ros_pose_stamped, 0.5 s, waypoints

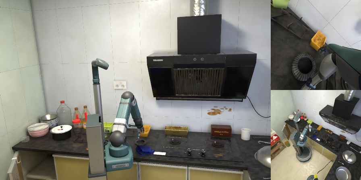R 301 541 88, 0 -1 -100, 43 90 -1, 96, tips 15 -25 115, 21 119 115, 4 122 115. Base. Camera -9 -1489 1041, 13 96 -23, 99 -15 -5
pose: {position: {x: 0.3011, y: 0.5408, z: 0.0883}, orientation: {x: -0.220, y: -0.976, z: 0.005, w: 0.000}}
gripper: {position: 0.0960}
thumb: {thumb_x: 0.0152, thumb_y: -0.0250, thumb_z: 0.1146}
index: {index_x: 0.0211, index_y: 0.1192, index_z: 0.1145}
middle: {middle_x: 0.0038, middle_y: 0.1217, middle_z: 0.1146}
base: {forward: 0.0000, left: 0.0000, turn_left: 0.000}

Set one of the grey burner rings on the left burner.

pose: {position: {x: 0.3059, y: 0.5598, z: 0.0831}, orientation: {x: -0.218, y: -0.976, z: 0.000, w: 0.001}}
thumb: {thumb_x: 0.0150, thumb_y: -0.0308, thumb_z: 0.1117}
index: {index_x: 0.0212, index_y: 0.1236, index_z: 0.1128}
middle: {middle_x: 0.0038, middle_y: 0.1244, middle_z: 0.1137}
base: {forward: -0.0001, left: 0.0000, turn_left: 0.000}
